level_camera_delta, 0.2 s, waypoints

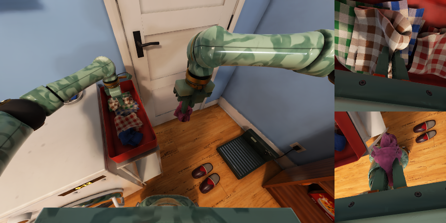R 71 320 263, -10 99 -3, 95 10 29, 10. L -256 458 428, 2 100 -2, 42 -2 -91, 8. Base. Head 0 52. Camera 1296, 0 78 62, 100 0 0

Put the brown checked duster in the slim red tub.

R500500500500500500496 L502511497494500497501 B500500500 E501500
